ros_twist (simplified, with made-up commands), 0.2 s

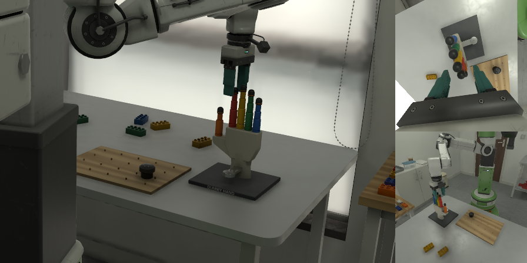R 840 -241 256, 0 0 -100, -88 47 0, 55. Base. Camera -857 -366 651, 95 12 -29, 15 -99 6

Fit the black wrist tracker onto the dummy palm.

twist: {linear: {x: -0.003, y: 0.002, z: 0.010}, angular: {x: 0.00, y: 0.00, z: 0.00}}
gripper: {position: 0.055}
cmd_vel: {linear: {x: 0.000, y: 0.000}, angular: {z: 0.00}}
